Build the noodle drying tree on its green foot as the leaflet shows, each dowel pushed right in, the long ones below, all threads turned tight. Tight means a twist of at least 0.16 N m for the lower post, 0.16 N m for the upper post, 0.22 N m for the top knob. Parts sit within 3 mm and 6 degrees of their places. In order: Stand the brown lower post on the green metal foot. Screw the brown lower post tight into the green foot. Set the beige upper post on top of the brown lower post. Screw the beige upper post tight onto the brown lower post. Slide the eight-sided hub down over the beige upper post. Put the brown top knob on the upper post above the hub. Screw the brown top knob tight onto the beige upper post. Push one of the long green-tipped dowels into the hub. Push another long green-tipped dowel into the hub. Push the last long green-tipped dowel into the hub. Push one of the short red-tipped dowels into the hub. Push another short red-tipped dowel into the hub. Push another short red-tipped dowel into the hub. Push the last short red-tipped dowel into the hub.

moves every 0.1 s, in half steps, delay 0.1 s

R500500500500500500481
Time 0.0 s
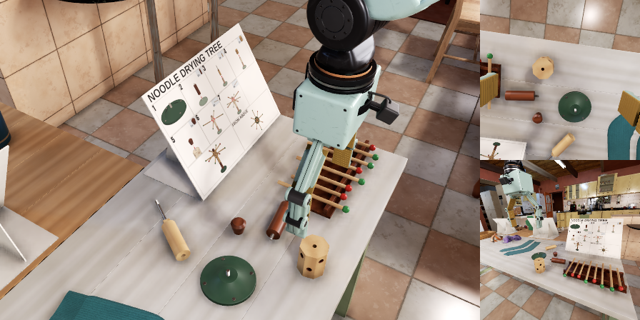C542 R539648389500600500448500415176e611494326

R499504502500496498500
R495508505498488499463
R491520512497476495500
R488530519496462491467
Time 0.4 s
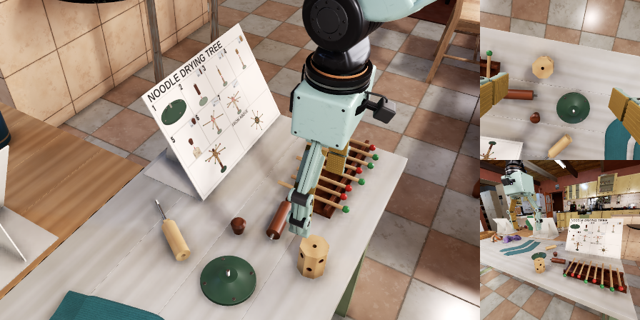C542 R538650391502600499456500410139e608496328

R480542527495448487500
R477550532496438484473
R473554535500432484500
R473556535502430483472
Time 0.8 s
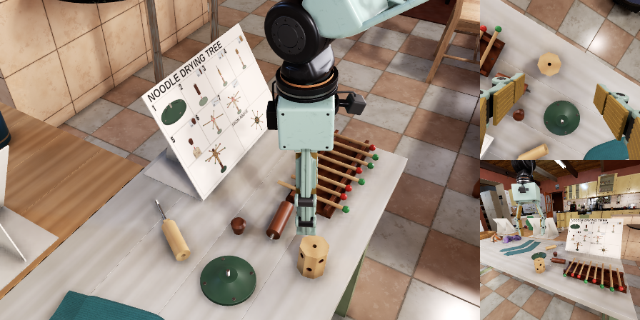C542 R535658396512599498491499400105e600505334

R473556535506428482500
R474556537508428482472
R473554535513428485500
R474554537515428486481
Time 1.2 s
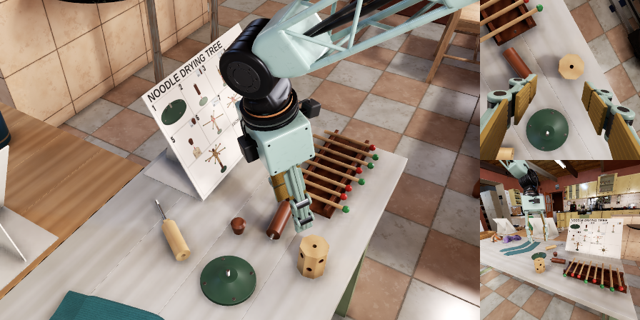C542 R529670404523597508542498410068e588519337

R475554534516430488500
R473556535516432490500
R477552534517440492500
R484544528516452496500
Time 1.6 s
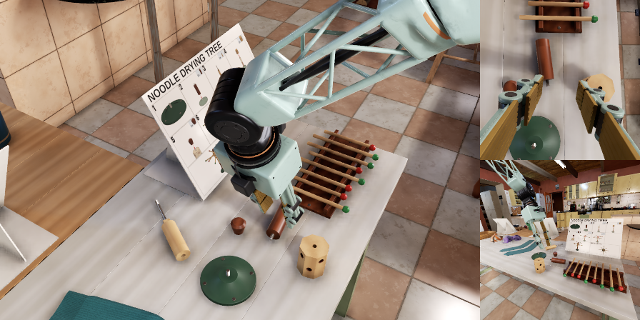C542 R524682411523593528581498441056e580527335

R488536519512468499500
R494522512508482500500
R497514507504492501500
hold
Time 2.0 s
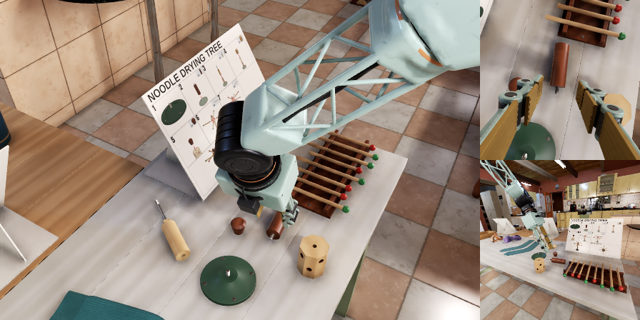C542 R522688415518591538591499458056e577530335

hold
hold
hold
R501508504
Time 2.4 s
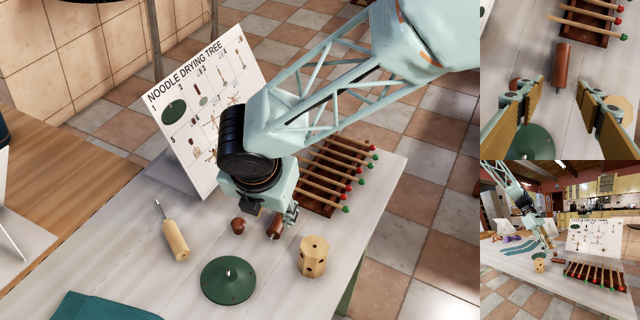C542 R522689415518591538591500459056e577530335

R504520509
R508538517
R509552522
R510560526
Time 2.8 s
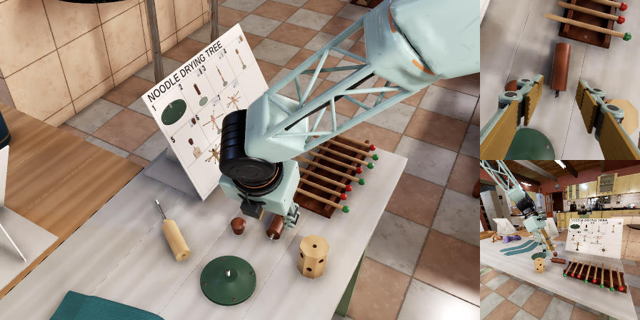C542 R523694418518591538591499458056e576532337

R511560528
R510550524
R506538517
R504524509
